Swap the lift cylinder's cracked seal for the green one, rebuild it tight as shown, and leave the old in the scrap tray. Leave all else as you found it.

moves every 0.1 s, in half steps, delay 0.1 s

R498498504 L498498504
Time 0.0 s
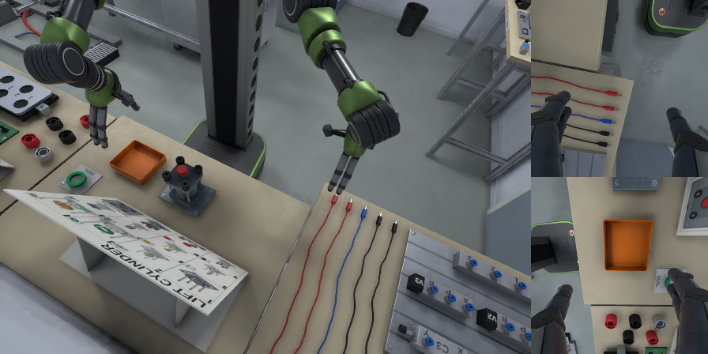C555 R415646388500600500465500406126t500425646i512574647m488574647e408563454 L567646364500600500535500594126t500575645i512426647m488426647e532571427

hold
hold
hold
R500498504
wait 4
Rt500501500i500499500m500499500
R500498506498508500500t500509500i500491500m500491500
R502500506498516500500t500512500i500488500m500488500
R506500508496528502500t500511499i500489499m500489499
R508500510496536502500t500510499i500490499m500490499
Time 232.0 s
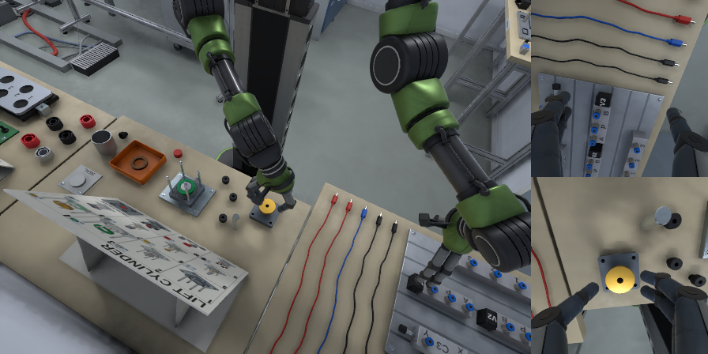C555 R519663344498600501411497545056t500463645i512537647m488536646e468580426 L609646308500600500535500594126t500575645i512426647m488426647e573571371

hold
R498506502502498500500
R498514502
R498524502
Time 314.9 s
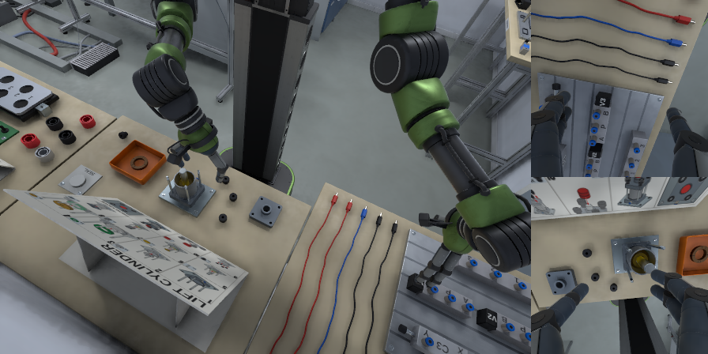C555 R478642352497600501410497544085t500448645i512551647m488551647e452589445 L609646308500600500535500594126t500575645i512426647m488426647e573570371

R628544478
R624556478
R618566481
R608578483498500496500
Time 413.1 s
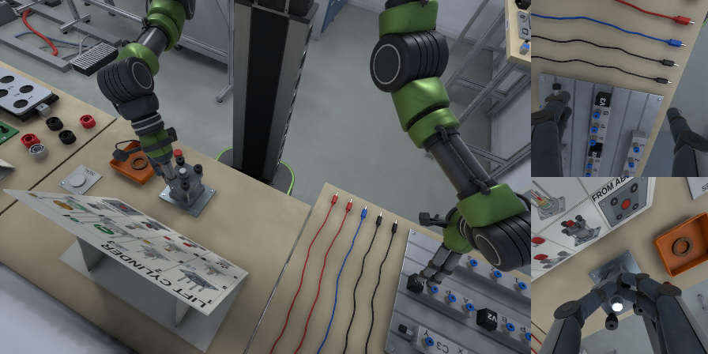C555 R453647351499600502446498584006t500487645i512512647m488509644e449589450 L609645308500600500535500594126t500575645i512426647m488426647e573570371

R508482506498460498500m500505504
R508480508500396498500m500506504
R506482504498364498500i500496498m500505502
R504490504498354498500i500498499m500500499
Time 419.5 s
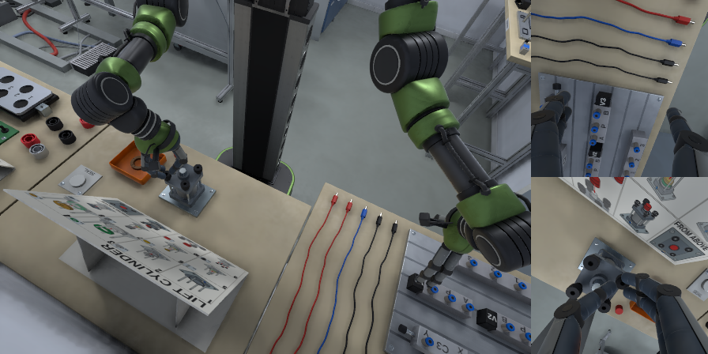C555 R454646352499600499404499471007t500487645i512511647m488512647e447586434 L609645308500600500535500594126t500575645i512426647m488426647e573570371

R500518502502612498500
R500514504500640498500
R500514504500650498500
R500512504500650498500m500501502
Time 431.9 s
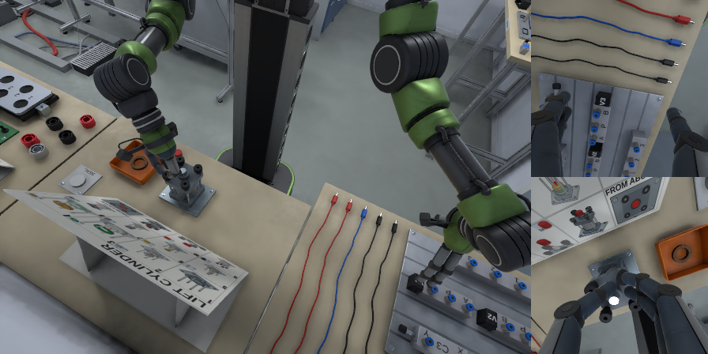C555 R454645352499600501420498560008t500487645i512512647m488513648e449589450 L609646308500600500535500594126t500575645i512426647m488426647e574570371

R498500502500348496500
R498506504500348498500
R500512504502402496500
R502520504502496498500
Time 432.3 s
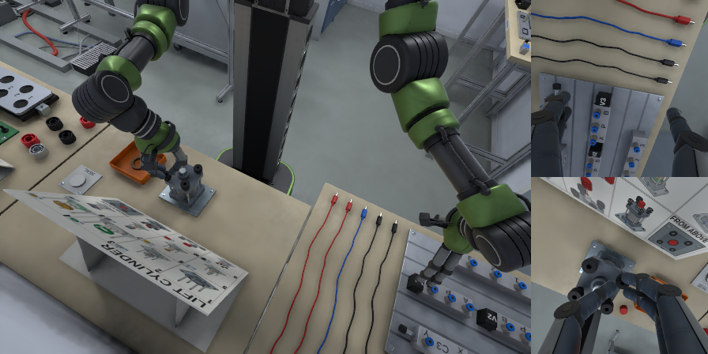C555 R454646352499600499403499477007t500487645i512512647m488512647e447586436 L609645308500600500535500594126t500575645i512426647m488426647e573570371

R502520502502582498500
R500516502500630500500
R500514506500646498500
R500514508500650498500
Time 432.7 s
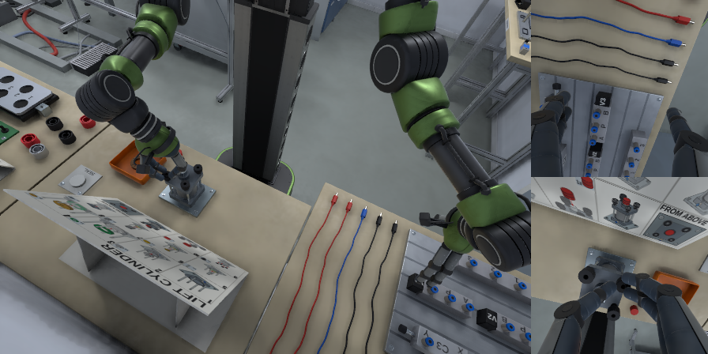C555 R454647351499600500402499519007t500487645i512512647m488512645e447587438 L609645309500600500535500594126t500575645i512426647m488426647e573570371

R502512506498648498500
R502512504498642498500
R504504504496610498500m500501503
R506488504496530498500
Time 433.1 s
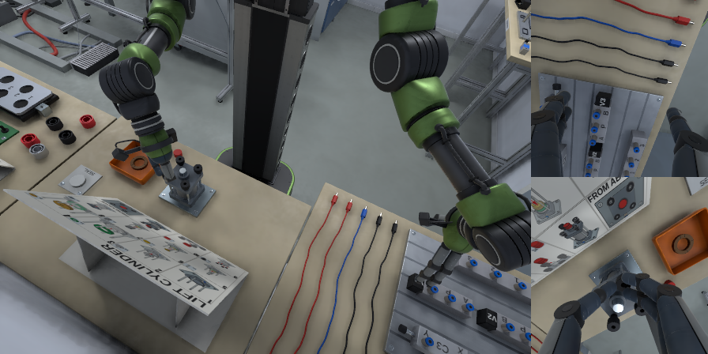C555 R453647351499600502450498586007t500487645i512511646m488512645e449589450 L609645309500600500535500594126t500575645i512426647m488426647e573570371

R512476506498450498500m500500503
R520476510498398498500
R530482512498376498500i500499500m500500499
R548492521500370498500
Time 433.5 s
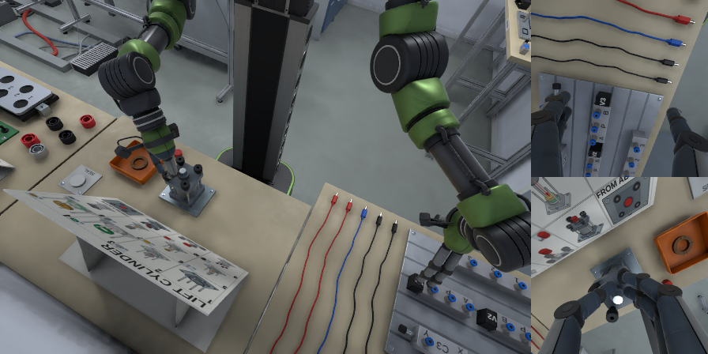C555 R455644352499600501430499571007t500487645i512512647m488512648e449590451 L609646308500600500535500594126t500575645i512426647m488426647e574570371

R562496527500370498500
R572498531500370498500
R574498533500370498500
R562500527502370498500
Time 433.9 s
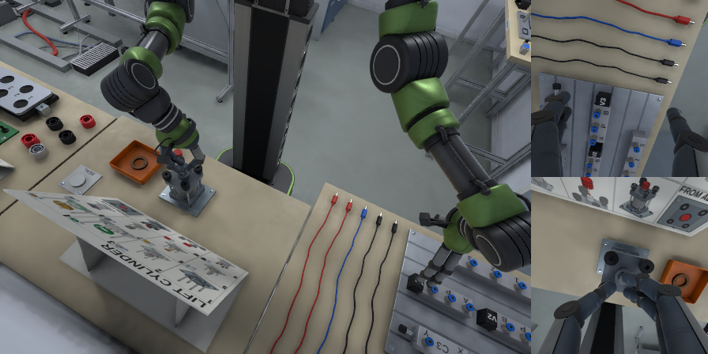C555 R466644356499600499400499502007t500487645i512512647m488512647e449588444 L609645308500600500535500594126t500575645i512426647m488426647e573570371

R544504521502382498500
R524508512502422498500
R510514506502476500500
R502518502502546500500
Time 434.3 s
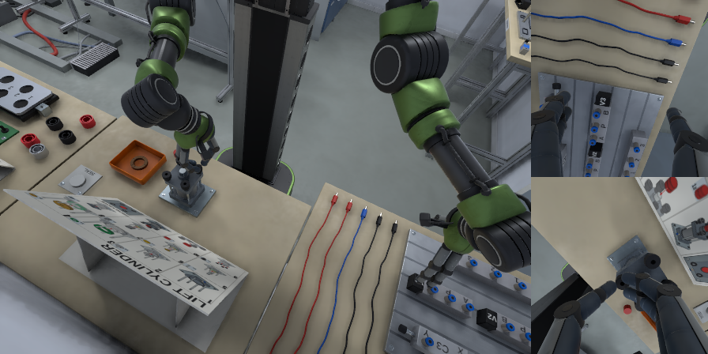C555 R473645358500600500417500445007t500487645i512512647m488512647e452586436 L609646308500600500535500594126t500575645i512426647m488426647e573570371

R498518502500602500500
R498514504500636500500
R500514506500648498500m500500501
R500512506500652498500
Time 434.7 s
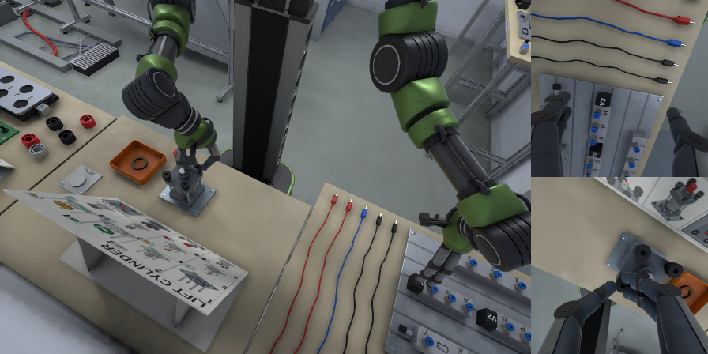C555 R473646357498600500400498498007t500487645i512512647m488511645e451588442 L609645309500600500535500594126t500575645i512426647m488426647e573570371

R500512506498650498500m500501503
R500510504498644498500m500502503
R502508504496628496500m500504504
R506496506496556496500
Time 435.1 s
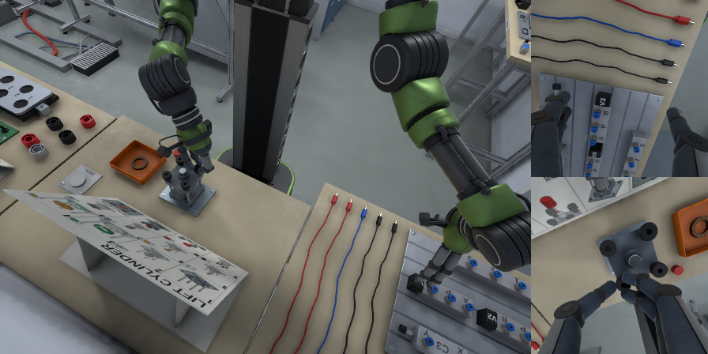C555 R472647357498600501434498575006t500487645i512512647m488508644e451590454 L609645308500600500535500594126t500575645i512426647m488426647e573570371

R508484508498472498500m500506504
R508480508500404498500i500497499m500507504
R506480506500370498500i500496498m500507503
R502488504498354498500m500500499
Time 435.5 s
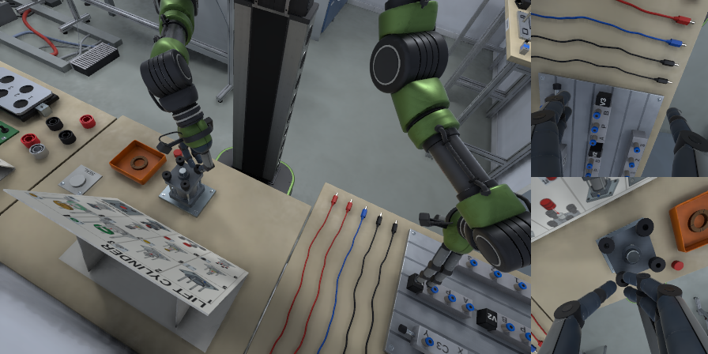C555 R473645358499600501423498564008t500487645i512512647m488513648e451590456 L609646308500600500535500594126t500575645i512426647m488426647e573570371

R500494504498350498500m500498498
R500500504500348498500i500501500
R498506504502350498500m500499499
R500514504502410498500
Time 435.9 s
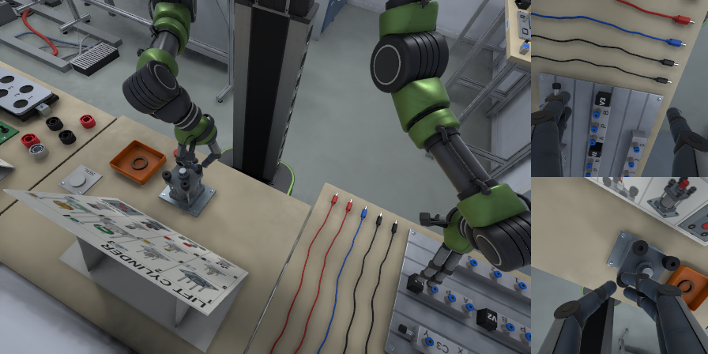C555 R473644358499600499402498481007t500487645i512511646m488512647e451588444 L609645308500600500535500594126t500575645i512426647m488426647e574570371

R500520502502506498500
R500520502502590498500
R500514504502634498500
R500514506500648498500
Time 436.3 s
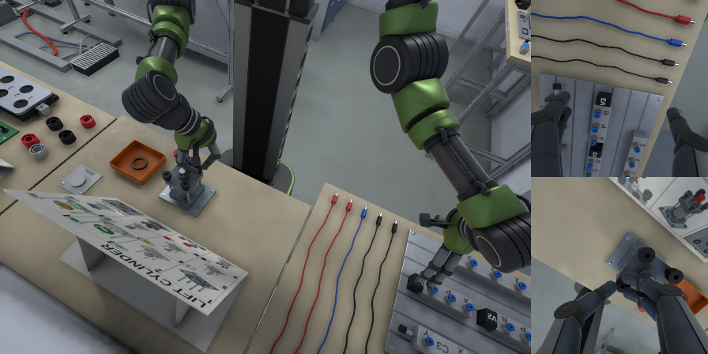C555 R473646357499600500401499485007t500487645i512512646m488512645e451587440 L609646308500600500535500594126t500575645i512426647m488426647e573570371

R500512506500652498500m500500502
R500512504498648498500m500501503
R502510504498640498500
R504504504496602498500i500499500m500503504
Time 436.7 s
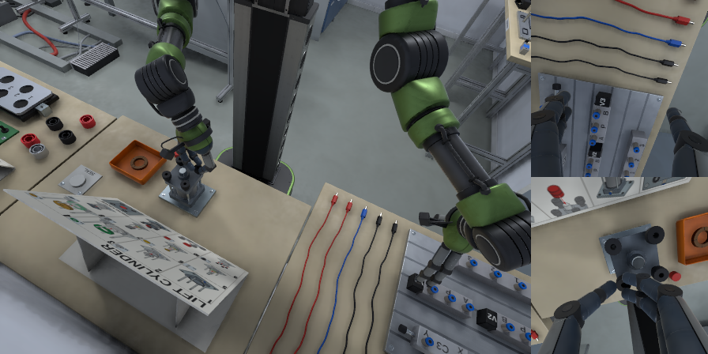C555 R472647357499600501425498566006t500487645i512512646m488509644e451590453 L609645309500600500535500594126t500575645i512426647m488426647e573570371

R506492506498522498500m500504504
R508480508498442498500m500506505
R508480508500386498500i500496499m500507504
R504482504498362498500i500495499
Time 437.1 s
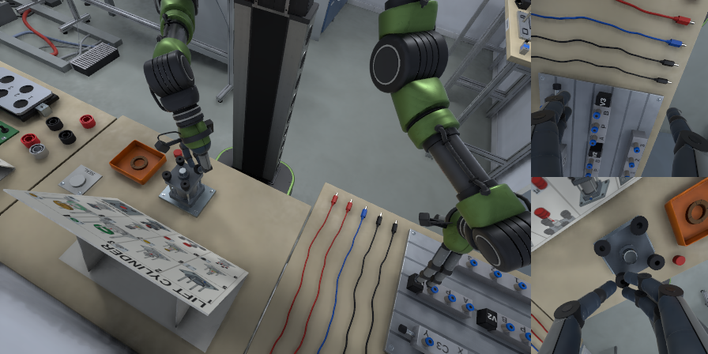C555 R473645358499600501431498572008t500487645i512513647m488512648e451590457 L609646308500600500535500594126t500575645i512426647m488426647e573570371

R502490504498352498500i500499500m500500499
R498496504500350496500m500498498
R498502504502350498500m500498498
R498508504502358498500
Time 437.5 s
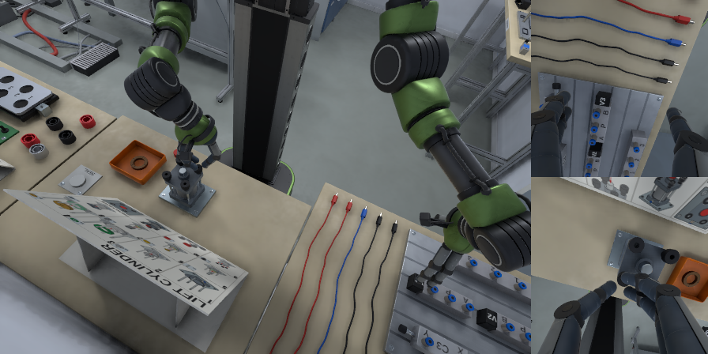C555 R473644358499600499400499495007t500487645i512511647m488512648e451589446 L609645308500600500535500594126t500575645i512426647m488426647e574570371

R500506504502398498500
hold
hold
R500498504502496500500
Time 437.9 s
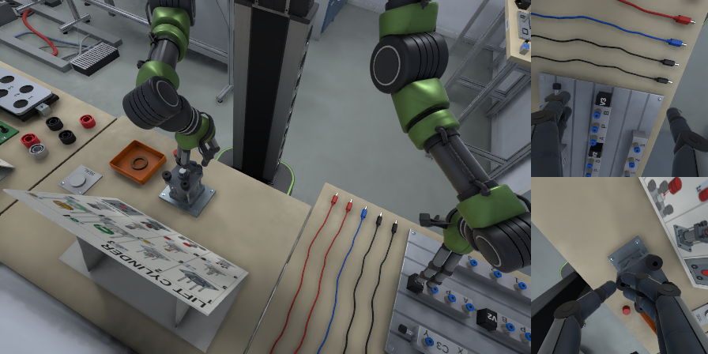C555 R473645358500600500418500443007t500487645i512511647m488511647e452586436 L609646308500600500535500594126t500575645i512426647m488426647e573570371

hold
hold
R498510500500548500500
R498520500500598500500
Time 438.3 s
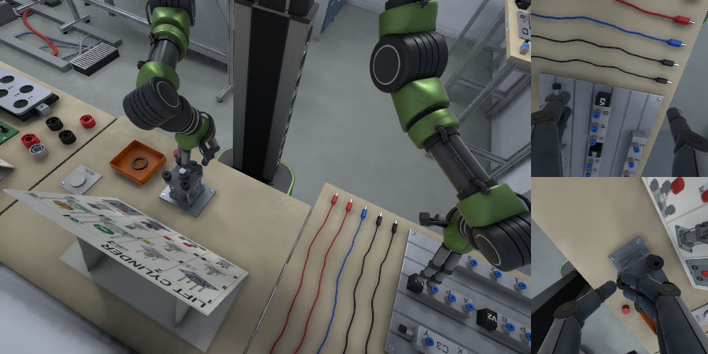C555 R473645359500600500418500443007t500487645i512511647m488512647e452586435 L609645308500600500535500594126t500575645i512426647m488426647e573570371

R498520502500636500500
R500514504498648500500
R502514506498650498500
R502512506498650498500
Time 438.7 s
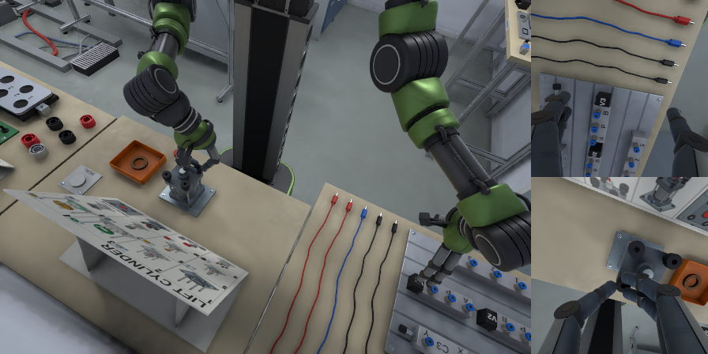C555 R473647357498600500401498516006t500487645i512511647m488511645e451588444 L609645309500600500535500594126t500575645i512426647m488426647e573570371

R500512506498644496500
R502510506498636496500m500503503
R504500506498572496500m500503504
R508486508498486498500m500505504
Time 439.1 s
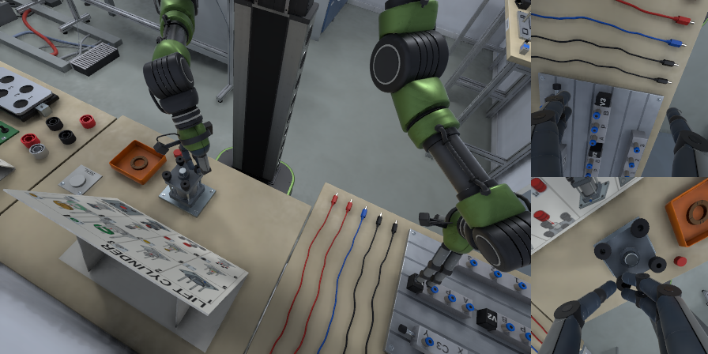C555 R472647357499600501445499583006t500487645i512512647m488508644e451590456 L609645308500600500535500594126t500575645i512426647m488426647e573570371

R510480508498414498500i500498499m500506504
R508480508498374500500m500506503
R504486504498356498500m500501500
R500494504500350498500m500499498
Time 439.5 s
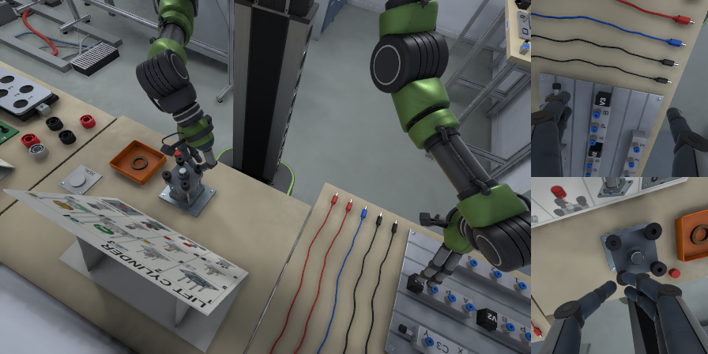C555 R473644358499600500414499550008t500487645i512512647m488514649e451590454 L609646308500600500535500594126t500575645i512426647m488426647e574570371

R498500504500348498500m500498498
R498506504502348498500
R500512504502392496500
R502518502502486496500
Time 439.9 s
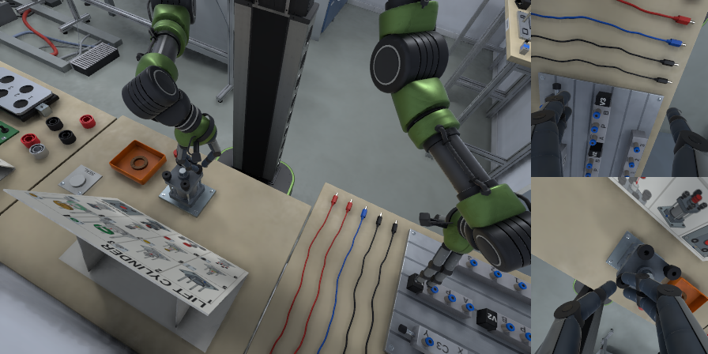C555 R473645358499600499406499465007t500487645i512511646m488512647e451588441 L609645308500600500535500594126t500575645i512426647m488426647e573570371

R500520502502576498500
R498516502502628500500
R498514504500646500500
R500512506500650498500m500500502
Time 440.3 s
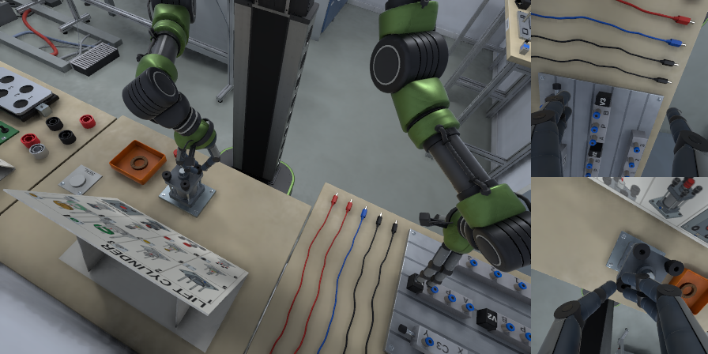C555 R473647357499600500400499502007t500487645i512511646m488511645e451588443 L609645309500600500535500594126t500575645i512426647m488426647e573570371

R500512506498648498500
R502510506498642498500m500502503
R504506506496616498500m500504504
R506494506496538496500
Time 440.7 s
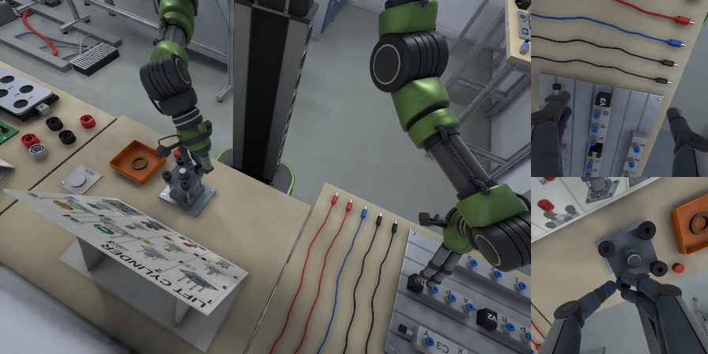C555 R472647357498600501436498577005t500487645i512512647m488508644e451590455 L609645308500600500535500594126t500575645i512426647m488426647e573570371

R508482508498456496500i500499500m500506505
R508478508500394498500m500507504
R508482506500366500500i500496499m500506503
R504490504498354498500i500498499m500500499
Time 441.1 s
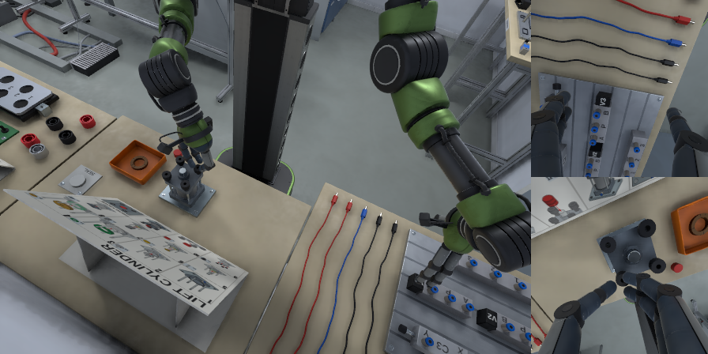C555 R473645358499600501420499560008t500487645i512512647m488513649e451590456 L609645308500600500535500594126t500575645i512426647m488426647e573570371

R500496504500350496500m500498498
R498502504500348496500
R498508504502354498500i500501500
R500514504502428498500
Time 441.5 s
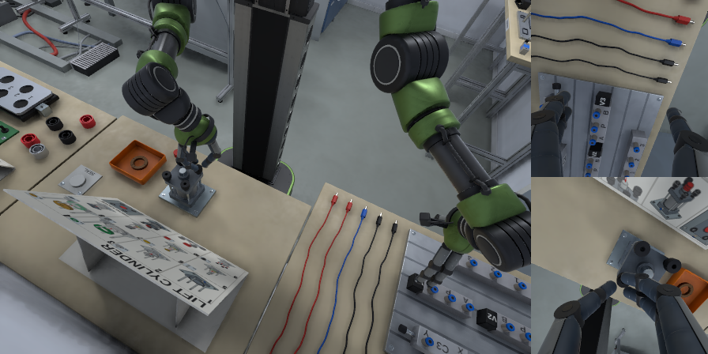C555 R473645358499600499403499477007t500487645i512511646m488512647e451588443 L609645308500600500535500594126t500575645i512426647m488426647e574570371

R502520502502524498500
R500520502502602498500
R500516504500638498500
R500514504500648498500
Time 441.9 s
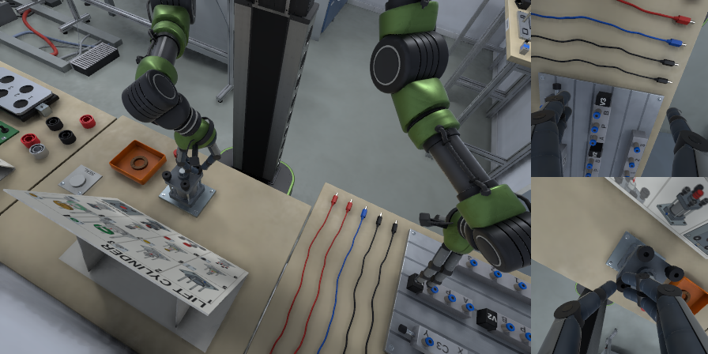C555 R473647357499600500401499489007t500487645i512512646m488512646e451587441 L609645308500600500535500594126t500575645i512426647m488426647e573570371

R500514504500650498500
R500512504498646498500
R502512506498640498500m500502503
R504502506496588498500m500503503
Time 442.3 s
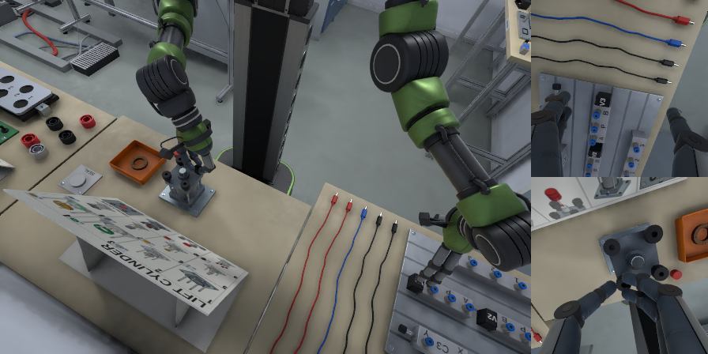C555 R472647357499600501428498569006t500487645i512512647m488509644e451590453 L609645308500600500535500594126t500575645i512426647m488426647e573570371

R508488508496504496500i500499500m500504504
R508480508498426498500m500506504
R508480508500380498500i500496499
R504484504498360498500i500496499m500502501
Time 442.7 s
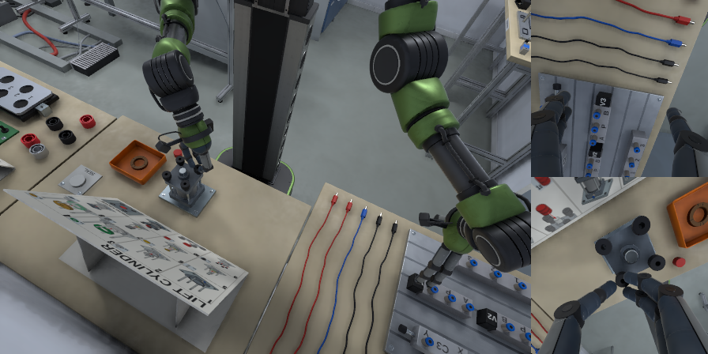C555 R473645358499600501428499569008t500487645i512513647m488512648e451590457 L609645308500600500535500594126t500575645i512426647m488426647e573570371

R502492502500352498500i500499500m500499499
R498498502500348498500
R498504502500348498500
R498510504502378496500
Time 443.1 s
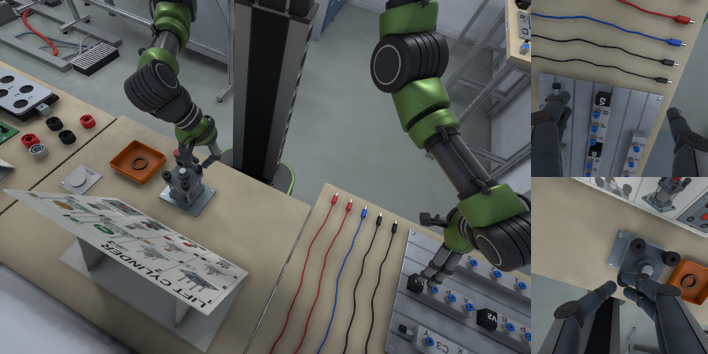C555 R473645358498600499400498490007t500487645i512511647m488512647e451589445 L609645308500600500535500594126t500575645i512426647m488426647e574570371

R502518504502466496500m500500499
R502522502502558498500
R500516502502620500500
R500514504500644500500m500500501
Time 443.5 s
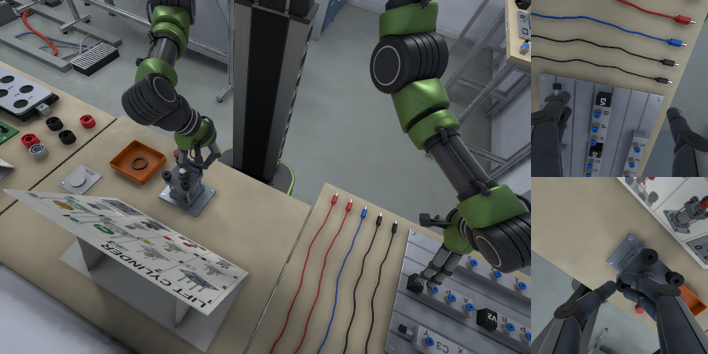C555 R473647358499600500403499477007t500487645i512511647m488512645e451587439 L609646308500600500535500594126t500575645i512426647m488426647e573570371

R500512506500650498500
R500512506498650498500m500500503
R500510504498644498500
R502508504496628496500m500503504
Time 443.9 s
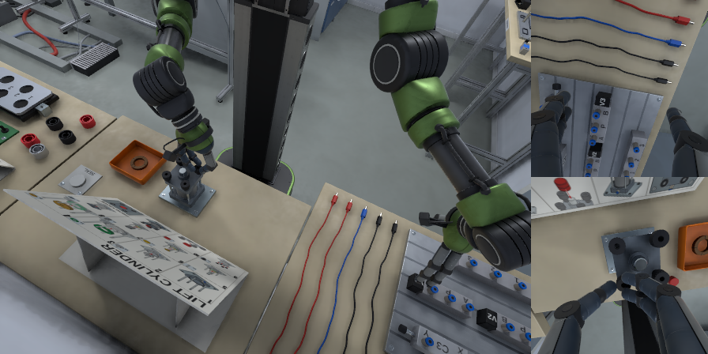C555 R472647357498600501420498560006t500487645i512512647m488509644e451590452 L609645309500600500535500594126t500575645i512426647m488426647e573570371

R506498506496556496500
R508484508498472496500i500499499m500505504
R508480508500404498500m500507504
R506480506500370500500i500496498
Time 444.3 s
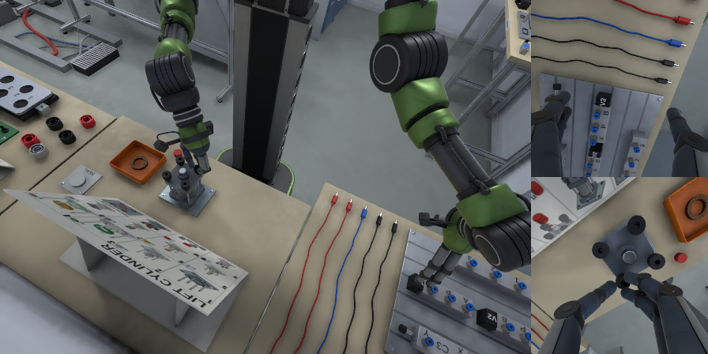C555 R472646358500600501436499577008t500487645i512515648m488510647e451590457 L609645308500600500535500594126t500575645i512426647m488426647e573570371

R504488504498354498500m500501499
R502494504500350498500i500499500m500498498
R500500504500348496500
R498506504502350496500
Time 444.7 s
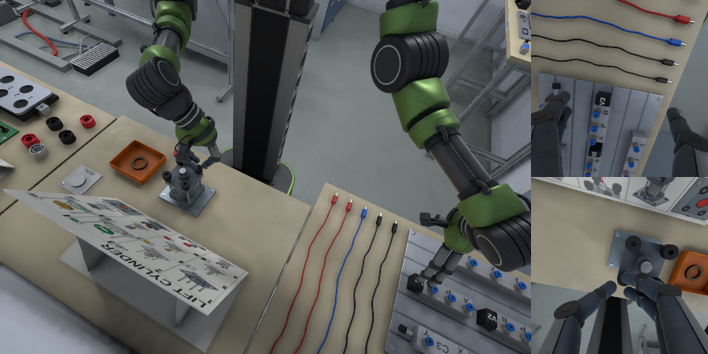C555 R473645358498600500400498504007t500487645i512511646m488512647e451589447 L609645308500600500535500594126t500575645i512426647m488426647e574570371

R498506504502380496500
R500502504502428498500
hold
hold
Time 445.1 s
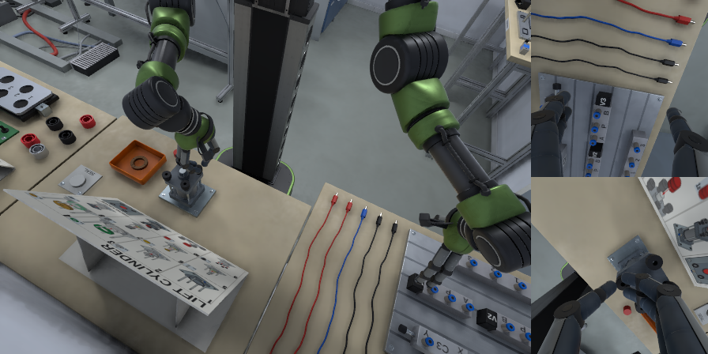C555 R473646358500600500417500444007t500487645i512511646m488512647e452586436 L609646308500600500535500594126t500575645i512426647m488426647e573570371

hold
hold
R500512500500548500500
R500520498500598500500
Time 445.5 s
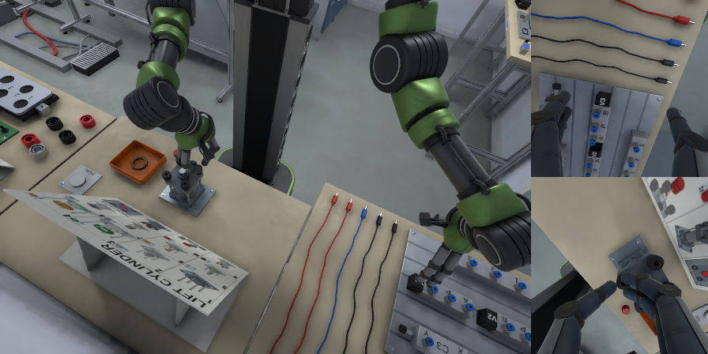C555 R473646359500600500418500443007t500487645i512511646m488512647e452586435 L609645309500600500535500594126t500575645i512426647m488426647e573571371

R500520500500636500500
R500514502500646498500
R500514504500650498500
R500514506498650498500
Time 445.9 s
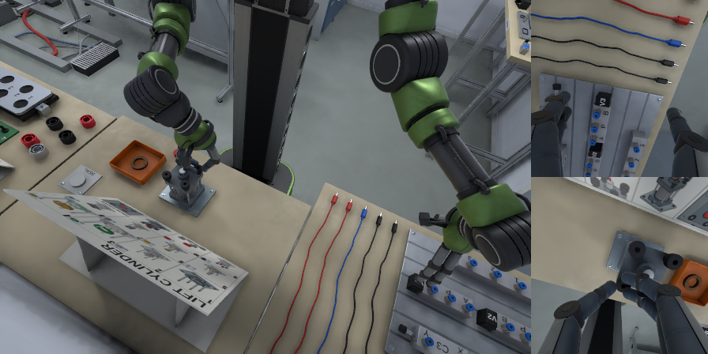C555 R473647357499600501401499515007t500487645i512511646m488511645e451588444 L609645309500600500535500594126t500575645i512426647m488426647e573570371

R502512506498644498500m500501503
R502510506496636498500
R504500506496572496500m500503504
R508486508498486496500m500505504
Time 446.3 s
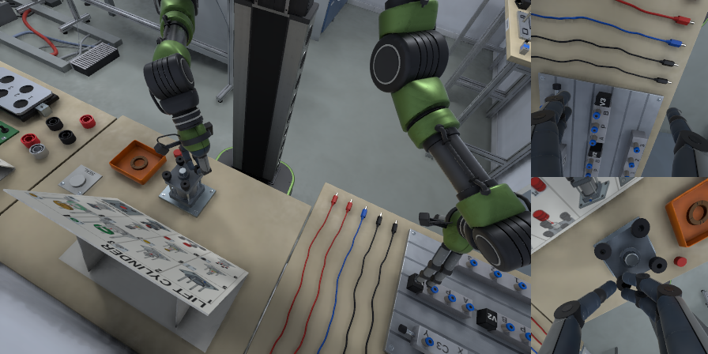C555 R472647357499600501445498583006t500487645i512513647m488508645e451590456 L609645308500600500535500594126t500575645i512426647m488426647e573570371

R510480508500414498500m500506504
R508480508500374500500m500507503
R504486504498356498500i500497499m500501500
R502494504498350496500i500499500m500499499
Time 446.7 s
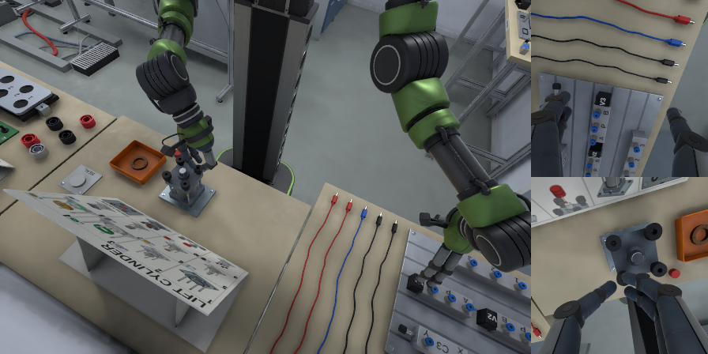C555 R473645358498600501413498550008t500487645i512512647m488514649e451590454 L609646308500600500535500594126t500575645i512426647m488426647e574570371

R498500504500348496500m500498498
R498506504500348498500
R498512504502392498500
R502520502502486498500
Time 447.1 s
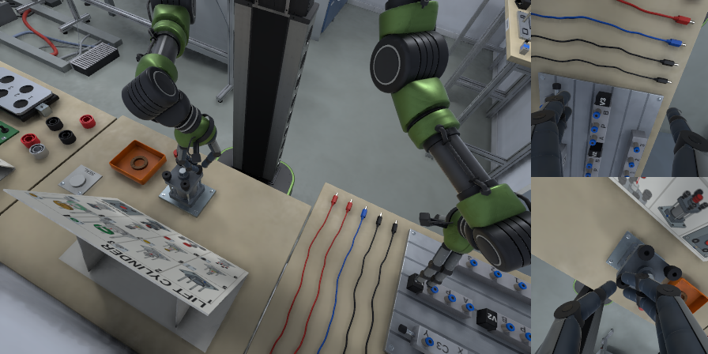C555 R473645358499600499406499465007t500487645i512511647m488512647e451588441 L609645308500600500535500594126t500575645i512426647m488426647e573570371

R500520502502574498500
R500516504500628498500
R500514506500646498500
R500514506500650498500m500500502
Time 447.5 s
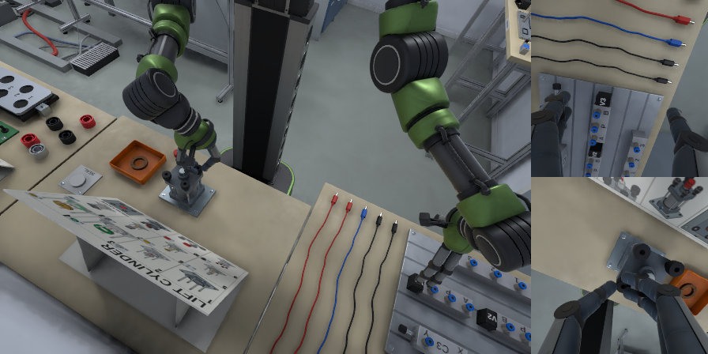C555 R473647357499600500400499502007t500487645i512511647m488511645e451588443 L609645309500600500535500594126t500575645i512426647m488426647e573570371

R500512504500648498500
R502510504498642498500m500502504
R504506506496616498500m500503504
R506494508496538496500m500504504
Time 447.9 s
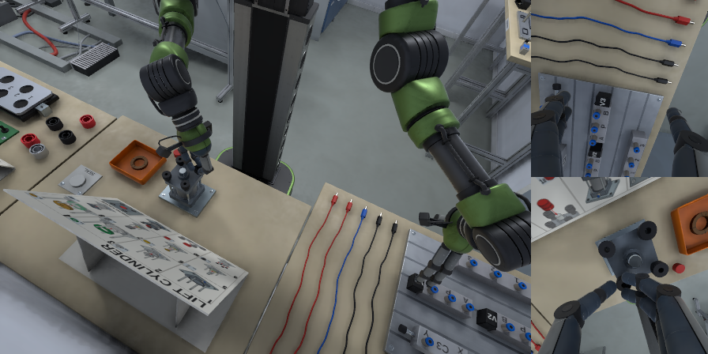C555 R472647357499600501436498577006t500487645i512512647m488509645e451590455 L609645308500600500535500594126t500575645i512426647m488426647e573570371

R508482508498456498500m500506504
R508480508500394498500i500497498m500508504
R506482506500366498500
R502490504498354498500m500500499
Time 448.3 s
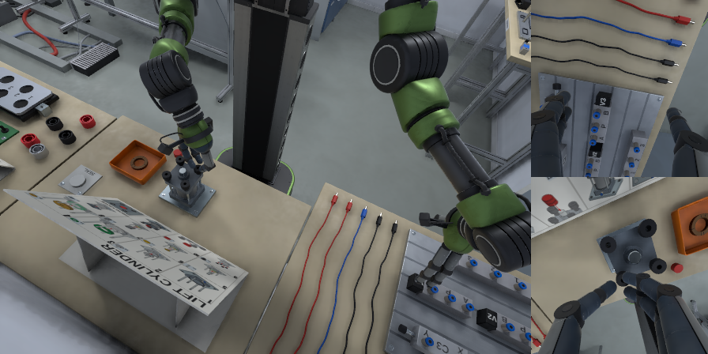C555 R473645358499600501420498560008t500487645i512512647m488513649e451590455 L609645308500600500535500594126t500575645i512426647m488426647e574570371

R500496504500350496500i500500501m500498498
R500502504500348496500
R498506504502354498500m500499499
R500514502502428498500
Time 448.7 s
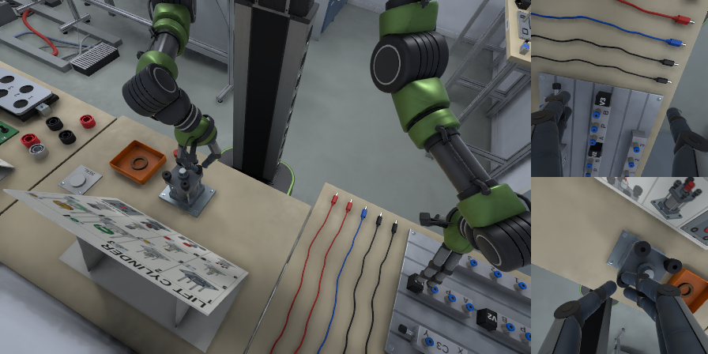C555 R473645358499600499403499477007t500487645i512512647m488512647e451588443 L609645308500600500535500594126t500575645i512426647m488426647e574570371

R502522502502524498500i500500499
R500520502502602498500
R500514504500638498500
R500514506500648498500
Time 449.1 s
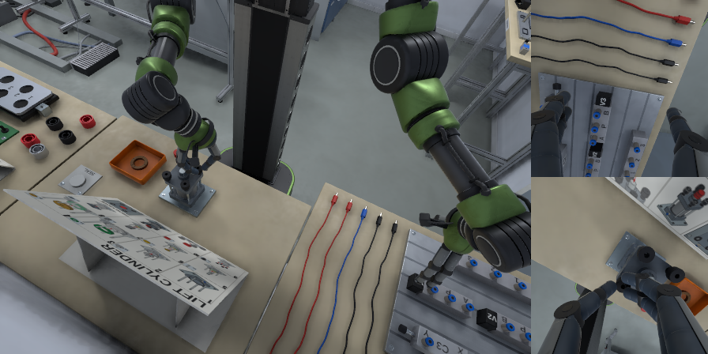C555 R473647357499600500401499489007t500487645i512511646m488512645e451587441 L609645308500600500535500594126t500575645i512426647m488426647e573570371

R500512506500650498500m500500502
R500512504498646498500m500501503
R502510504498640498500
R504502506496588498500m500503504
